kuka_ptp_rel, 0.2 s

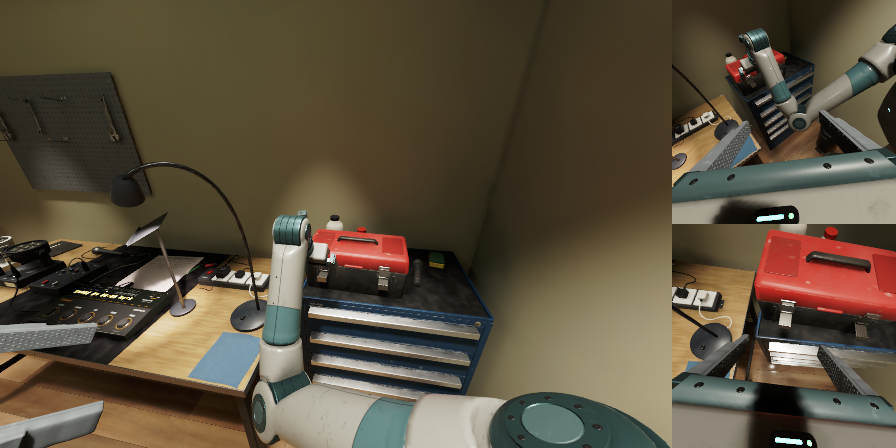R joints 48 -17 16 114 128 114 1, 656 -346 1079, 40 -43 -81, -73 -68 0, 127. L joints 62 38 -18 138 -77 86 14, 427 81 1257, 14 -83 -54, -98 -19 3, 128. Torso joints 745. Camera 131 -53 1506, 74 -54 -40, -58 -81 0

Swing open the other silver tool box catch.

R: PTP_REL {A1 0.69, A2 -0.78, A3 0.14, A4 0.53, A5 -1.27, A6 0.12, A7 -1.12}
L: PTP_REL {A1 0.05, A2 -0.02, A3 -0.02, A4 0.00, A5 0.00, A6 0.01, A7 0.04}
